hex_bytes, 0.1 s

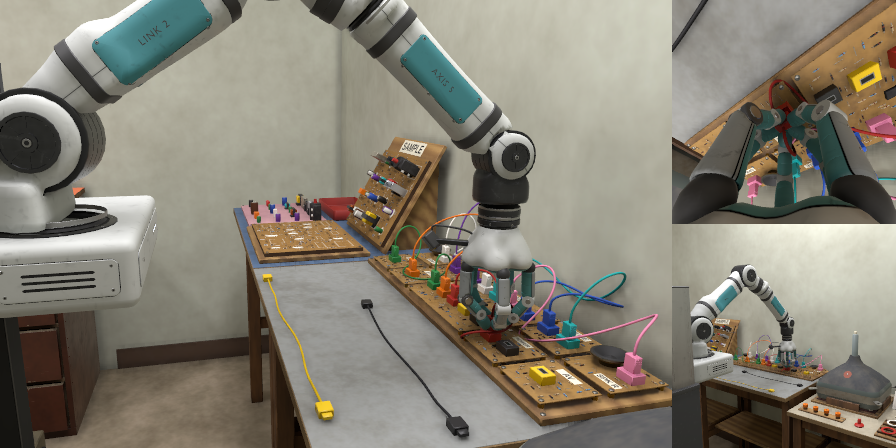R 239 323 773, 1 100 1, 97 -1 25, 6, tips 0 -11 144, 14 0 140, 5 10 141, -5 10 141, -14 -1 140. Base. Camera 373, 0 22 98, 100 0 0

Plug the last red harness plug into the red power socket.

7FD80781D800800800CFD800800800800800800800800800800800800800800800800800800
